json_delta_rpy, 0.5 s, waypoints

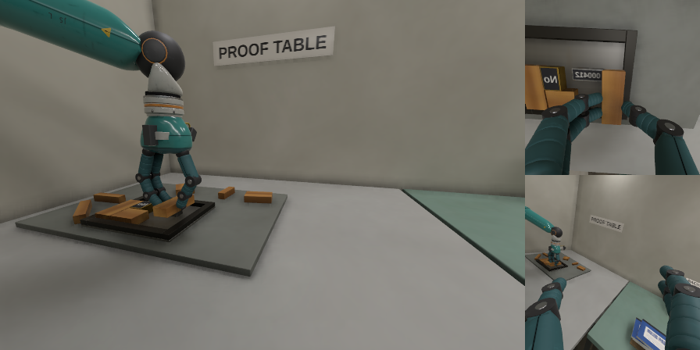R 355 -231 1268, 52 85 -7, 82 -47 33, 126, tips 0 -75 146, 12 74 147, -12 74 147. L 292 431 967, -3 2 -100, 50 -87 -3, 25, tips 0 21 145, 12 -21 146, -12 -21 146. Base. Head 46 13. Camera 173 67 1095, 68 70 -23, 72 -70 0

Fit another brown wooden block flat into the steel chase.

{"right": {"position": {"x": -0.1, "y": 0.0, "z": 0.0}}, "left": {"position": {"x": 0.7, "y": -0.7, "z": -5.6}, "rotation": {"roll": 0.6, "pitch": -0.6, "yaw": -0.4}, "grip": 0.08, "thumb": {"thumb_x": 0.0, "thumb_y": -10.4, "thumb_z": -3.5}, "index": {"index_x": 0.0, "index_y": 7.1, "index_z": -2.7}, "middle": {"middle_x": 0.0, "middle_y": 8.7, "middle_z": -2.5}}, "base": {"forward": 0.1, "left": 0.1, "turn_left": 0.0}}
